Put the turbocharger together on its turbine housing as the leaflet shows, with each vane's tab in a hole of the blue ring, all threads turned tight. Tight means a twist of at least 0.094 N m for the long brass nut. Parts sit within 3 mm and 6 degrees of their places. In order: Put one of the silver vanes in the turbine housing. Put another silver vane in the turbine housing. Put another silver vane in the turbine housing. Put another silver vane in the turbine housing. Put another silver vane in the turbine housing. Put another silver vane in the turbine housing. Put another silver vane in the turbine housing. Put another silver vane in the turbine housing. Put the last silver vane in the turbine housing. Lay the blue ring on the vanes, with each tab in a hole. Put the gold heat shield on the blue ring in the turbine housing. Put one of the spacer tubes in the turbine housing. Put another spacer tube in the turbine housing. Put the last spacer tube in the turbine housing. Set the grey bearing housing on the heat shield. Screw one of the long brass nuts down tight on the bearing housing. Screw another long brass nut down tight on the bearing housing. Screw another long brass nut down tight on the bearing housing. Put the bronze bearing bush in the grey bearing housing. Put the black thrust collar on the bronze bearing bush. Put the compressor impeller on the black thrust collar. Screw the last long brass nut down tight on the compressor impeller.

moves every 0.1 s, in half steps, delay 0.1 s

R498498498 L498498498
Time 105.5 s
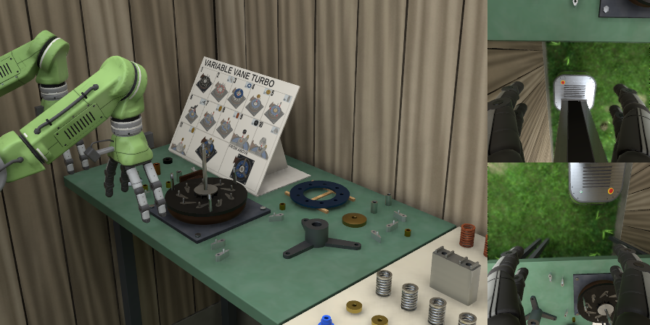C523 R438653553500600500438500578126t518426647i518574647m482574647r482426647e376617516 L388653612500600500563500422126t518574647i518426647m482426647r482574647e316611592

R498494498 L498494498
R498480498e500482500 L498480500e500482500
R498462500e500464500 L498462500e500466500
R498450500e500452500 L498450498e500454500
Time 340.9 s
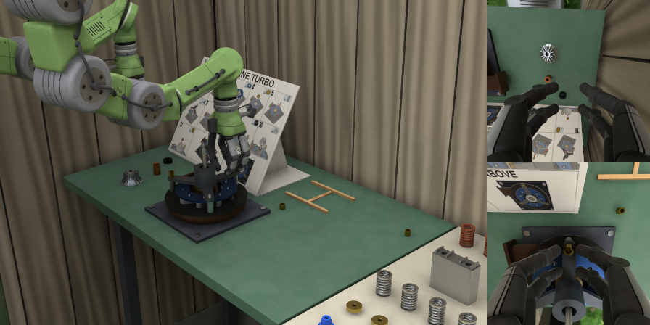C523 R484669629500600500580500440020t519482646i518518646m482518646r482482646e441605565 L416648688500600500436500577029t519523647i518478647m482477646r482523647e370597627

Re502484500
hold
R498498498502500500500
hold
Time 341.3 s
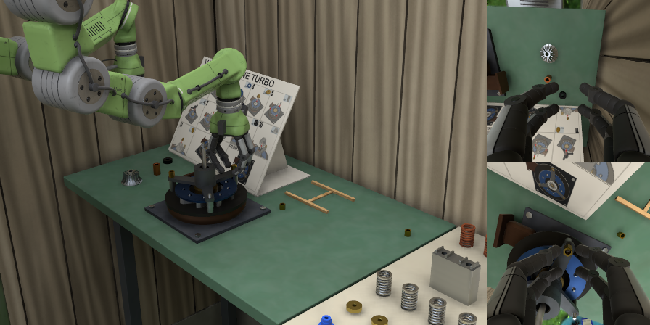C523 R485669628500600500591500459020t519482646i518518646m482518646r482482646e441604565 L416648688500600500436500577029t519523647i518478647m482477646r482523647e370597627

R498498496500500500500
hold
hold
Rt500502500i500497500m500498500r500502500
R500498498500502500500t500505500i500495500m500496500r500504500
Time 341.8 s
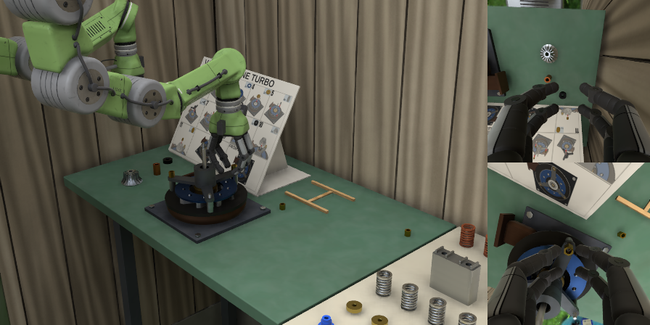C523 R485669628500600500591500459019t519483646i518517647m482517646r482482646e441604564 L416648688500600500436500577029t519523647i518478647m482477646r482523647e370597627

R500498498500504500500
R498500498500506500500t500504500i500495500m500496500r500504500
R498500498500510500500t500502500i500496500m500496500r500504500
R496498500500520500500t500499500i500499500m500496500r500504500
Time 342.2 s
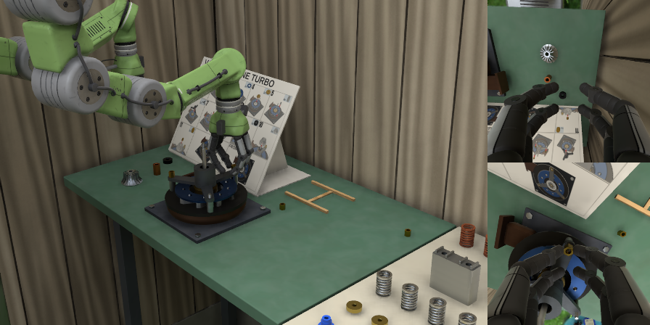C523 R485669628500600500589500455011t519487647i518513647m482513646r482487646e441604565 L416648688500600500436500577029t519523647i518478647m482477646r482523647e370597627

R492498503500558500500t500507497i500489496m500491497r500508497
R489500507500596500500t500520490i500473485m500476486r500524487
R487500513500616500500t500529483i500460473m500465475r500535476
R489498515500620500500t500527484i500463475m500471480r500529480
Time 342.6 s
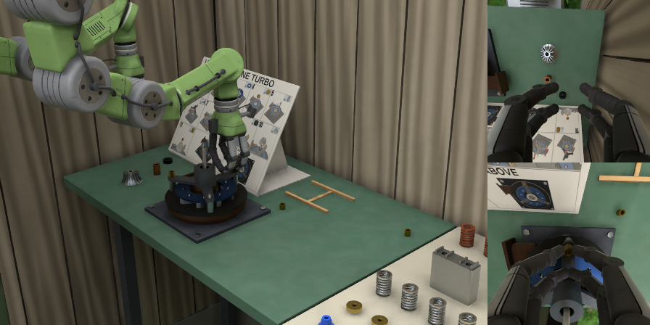C523 R483669630500600500550500414007t519489646i518511646m482505643r482495643e440605566 L416648688500600500436500577029t519523647i518478647m482477646r482523647e370597627

R495498516500622500500t500526486i500464477m500473482r500527482
R499498516500622500500t500525487i500465478m500474483r500527483
R503496516502622498500r500526483
R505498514502622498500t500524487m500474484
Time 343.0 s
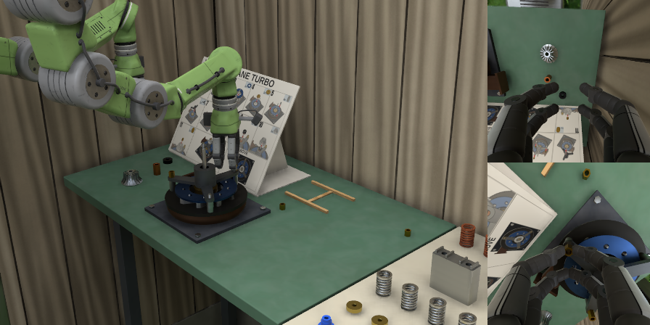C523 R483669634500600500466500406007t518489646i518511646m482505643r482495643e441606568 L416648688500600500436500577029t519523647i518478647m482477646r482523647e370597627

R509498511500622500500i500466479m500475484r500525484
R513498511500622502500t500523487i500467480m500476485r500524485
R515498507500620500500t500523488i500468481m500476486r500524486
R516496503500620500500t500522488m500477486r500523486
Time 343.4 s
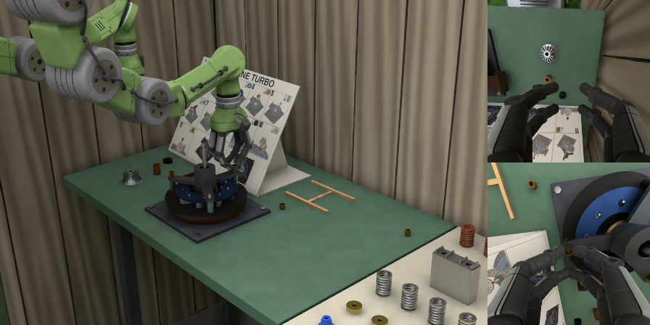C523 R485669636500600500406500465007t518489646i518511646m482505643r482495643e443606571 L416648688500600500436500577029t519523647i518478647m482477646r482523647e370597626

R518498498500622500500
R518498494502622500500
R515498491500622500500
R515498489500620500500
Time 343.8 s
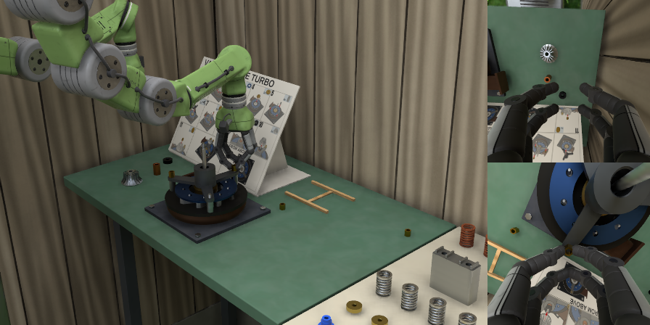C523 R489669636500600500413500549007t518489646i518511646m482505643r482495643e445606572 L416648688500600500436500577029t519523647i518478647m482477646r482523647e370597626

R513498485500620500500
R508498481500622500500
R504498480500622500500
R502498480500622500500
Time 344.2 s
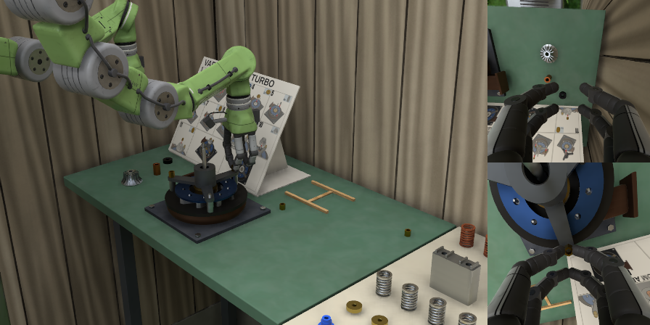C523 R491669633500600500481500598007t518489646i518511646m482505643r482495643e446608570 L416648688500600500436500577029t519523647i518478647m482477646r482523647e370597626

R498498480500620500500t500522489i500469482r500522487
R494498480500620500500
R490498481500622500500
R489498485500614500500
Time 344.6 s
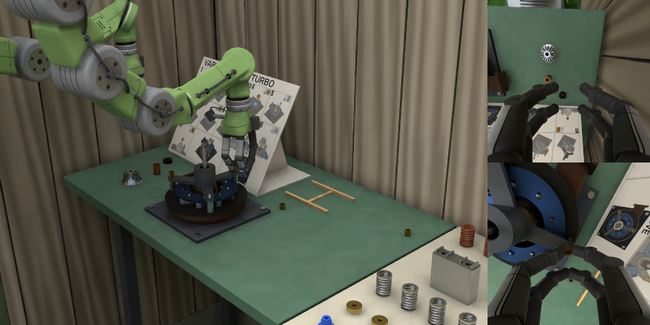C523 R490669630500600500562500578007t518489646i518511646m482505643r482495643e444611567 L416648687500600500436500577029t519523647i518478647m482477646r482523647e370597626

R491498491500572500500t500521489m500478487
R496498494500528500500i500470483r500521488
Rm500479488
Rt500520489
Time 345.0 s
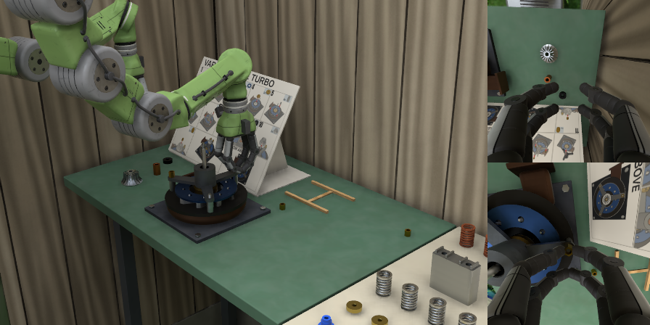C523 R489669629500600500584500554007t518489646i518511646m482505643r482495643e443612566 L416648688500600500436500577029t519523647i518478647m482477646r482523647e370597627

Rt500516493i500477489m500484492r500516492
R500498498502498500500t500505498i500492497m500494498r500506498
R500498498502488500500t500499500i500501500m500501500r500499500
R504498504500450500500t500499500
R509498507500410500500t500498499i500501499m500501499r500499499
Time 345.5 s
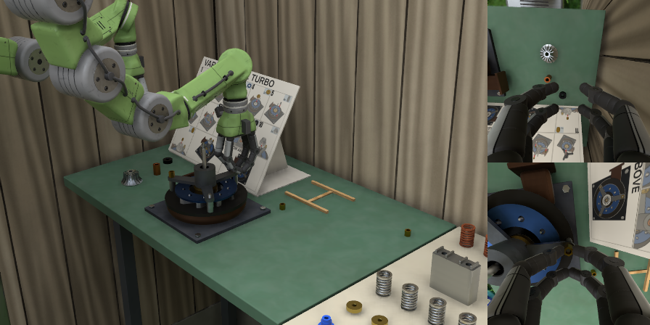C523 R489669629500600501580500560010t518487646i518514647m482507644r482493644e444611566 L416648687500600500436500577029t519523647i518478647m482477646r482523647e370597627

R509498511500390500500t500498500i500501500m500502500r500498500
R507498513500386500500t500497500i500503500m500503500r500497500
R501498516500386500500t500497500
R497498516500386500500t500498500m500503500r500498500
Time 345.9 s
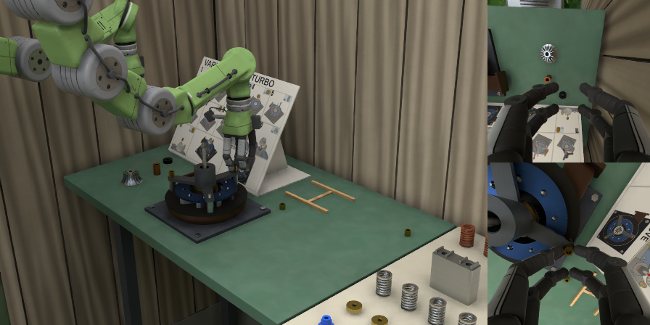C523 R491669632500600500515500599016t518484646i518516647m482509644r482491644e446608569 L416648688500600500436500577029t519523647i518478647m482477646r482523647e370597626

R495498514500386498500m500505502r500495502
R493498513502386498500i500501500m500506502r500494502
R489500511500386500500m500506502r500494502
R487498509500386500500
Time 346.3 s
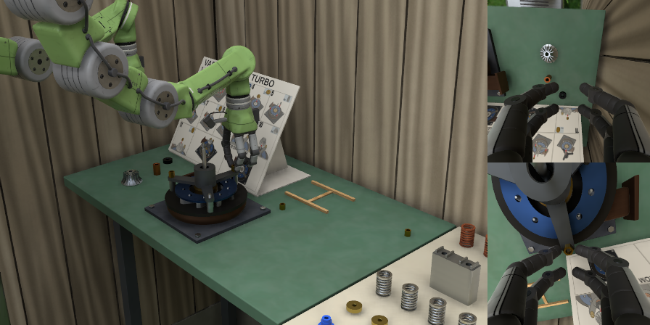C523 R490669635500600500439500579019t518483646i518517647m482514645r482486645e446606572 L416648688500600500436500577029t519523647i518478647m482477646r482523647e370597626

R485496507500384500500
R482498504500386500500r500498501
R482498500500386500500m500501501
R482500496500386500500
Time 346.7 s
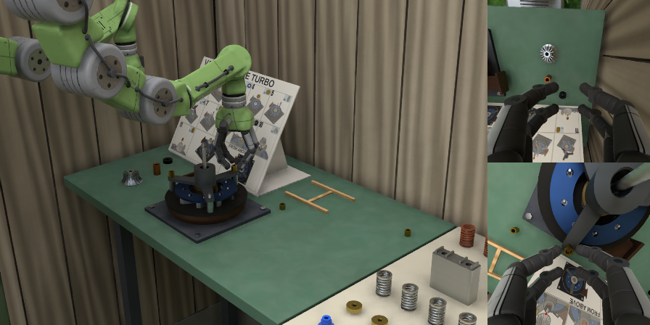C523 R487669637500600500400500509019t518483646i518518647m482517646r482483646e444606572 L416648688500600500436500577029t519523647i518478647m482477646r482523647e370597627

R481500492500386500500t500499500
R483498489502386500500
R487498487502386500500
R489498485500386500500
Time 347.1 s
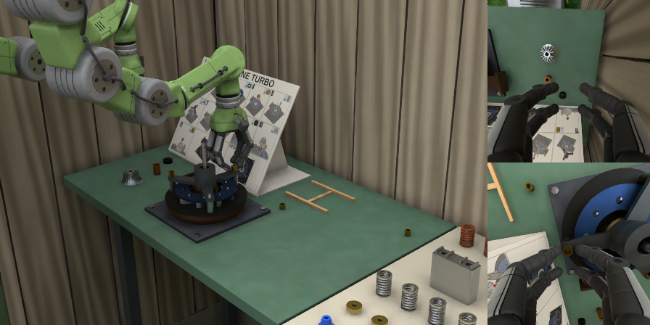C523 R484669636500600500426500433020t518482646i518518647m482518647r482482647e442606570 L416648688500600500436500577029t519523647i518478647m482477646r482523647e370597627

R492500483500386498500
R494500480500386498500
R498498480500386500500
R502498480500386500500
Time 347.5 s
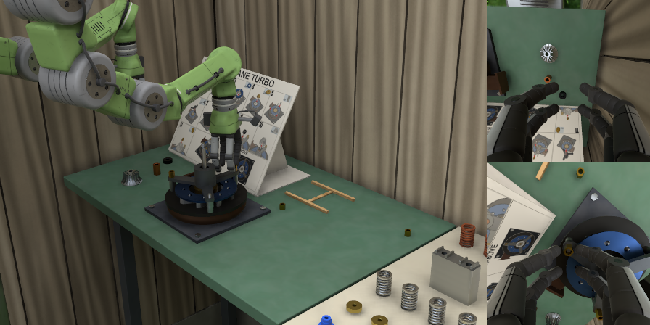C523 R482669632500600500498500400020t518482646i518518647m482518647r482482647e440607567 L416648688500600500436500577029t519523647i518478647m482477646r482523647e370597627

R506500481500384500500
R509500483500384500500
R511498485500386500500
R511498487500394500500
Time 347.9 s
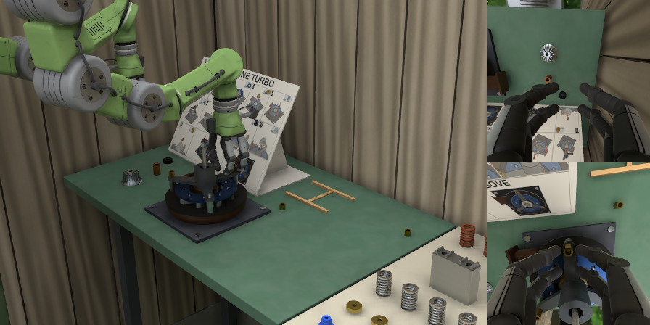C523 R484669629500600500572500431020t518482646i518518647m482518647r482482647e440605565 L416648687500600500436500577029t519523647i518478647m482477646r482523647e370597627

R507498491500432500500
R502498496500472500500
hold
hold
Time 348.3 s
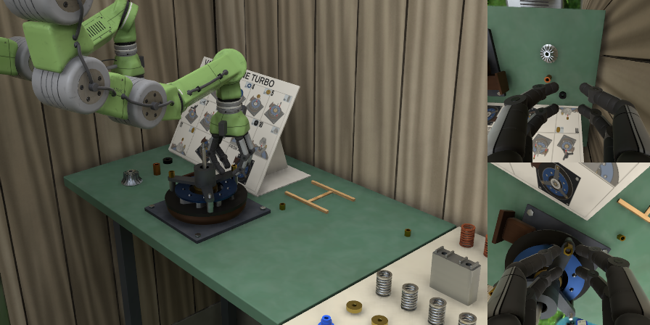C523 R485669628500600500594500465020t518482646i518518647m482518647r482482647e441605564 L416648688500600500436500577029t519523647i518478647m482477646r482523647e370597627

Rt500502500i500497500m500497500r500503500
R500498498500502498500t500504500i500495500m500494500r500505500
R500498498500504500500t500504500i500495500r500505500
R498500498500506500500t500504501i500494500m500495500r500505500
R498500498500510500500t500504501r500504500
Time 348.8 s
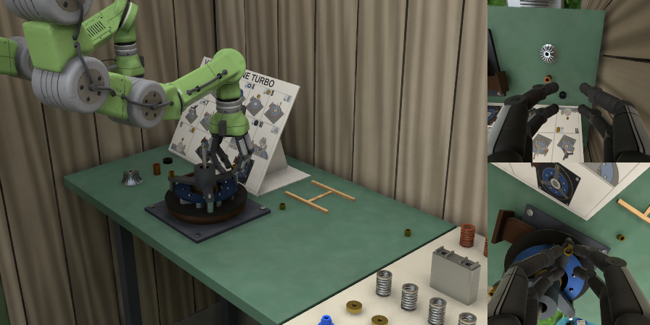C523 R485669628500600500593500463012t518486646i518514647m482513647r482486647e441605565 L416648688500600500436500577029t519523647i518478647m482477646r482523647e370597627

R496498500500522500500t500504498i500492497m500492497r500507497
R492498503500558500500t500515492i500477488m500478488r500521489
R487498507502594500500t500522487i500468480m500470481r500529482
R487498511502614500500t500519490i500472484m500478487r500522487
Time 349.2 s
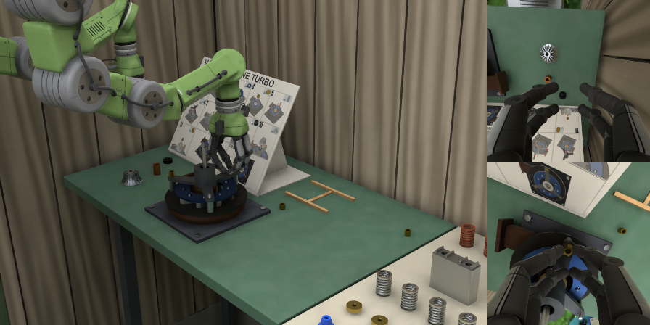C523 R484669629500600500579500438008t518488646i518511646m482505644r482494644e440606565 L416648687500600500436500577029t519523647i518478647m482477646r482523647e370597627

R489496515500620500500t500520490i500471484m500477487r500523487
R493496517500620500500t500521489i500469482m500475485r500525485
R497496516500618500500
R501496516502618500500
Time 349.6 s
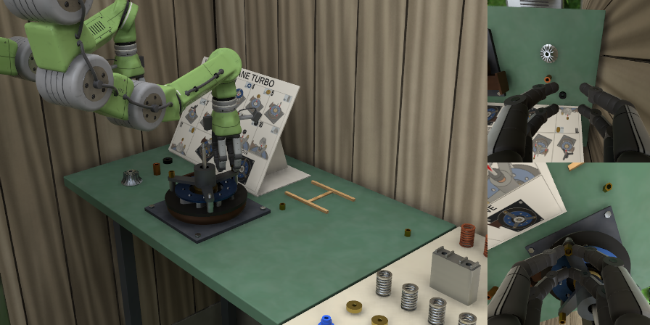C523 R482669632500600500506500400007t518488646i518511646m482504644r482494644e441607567 L416648687500600500436500577029t519523647i518478647m482477646r482523647e370597626

R505496516502620500500
R509496513500620500500
R513496511500620500500
R515496509500620500500t500520490m500476486r500524486
